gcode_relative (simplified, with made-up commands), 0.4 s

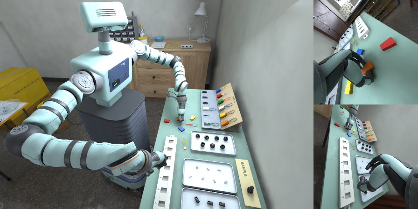R 503 -361 162, 1 0 -100, 50 87 1, 15, tips 14 20 91, 14 59 91, 5 36 62. L 448 70 0, 0 0 -100, -44 90 0, 8, tips 15 -24 90, 15 -53 91, 5 -37 59. Base. Camera 659 -618 688, -37 69 -62, 90 42 -6

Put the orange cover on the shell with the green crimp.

T1 G91 G1 X0.0 Y0.0 Z0.0 A0.0 B0.0 C0.0 S15.1
T2 G91 G1 X-0.2 Y0.1 Z7.6 A0.0 B0.0 C0.0 S0.0
T2 M100 (thumb) 0.0 -1.5 -0.2
T2 M100 (index) 0.0 1.3 -0.2
T2 M100 (middle) 0.0 0.0 -2.4
